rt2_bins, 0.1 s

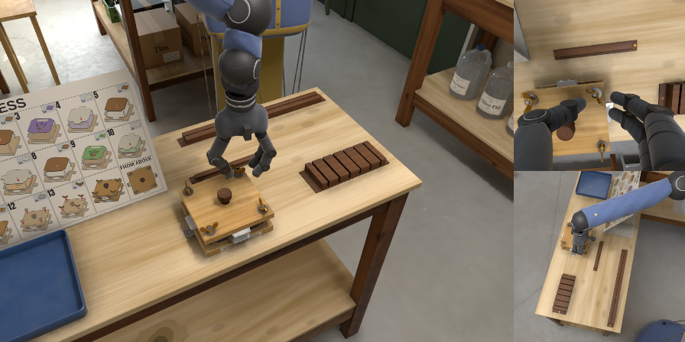R 883 -197 953, -1 0 -100, -11 99 0, 39, tips 0 -34 176, 15 28 178, -15 27 178. Base. Camera 1572 -300 1626, -70 14 -70, 20 98 0

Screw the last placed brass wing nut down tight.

0 127 128 128 128 128 128 195 128 128 128 128 129 128 128 128 128 128 128 128
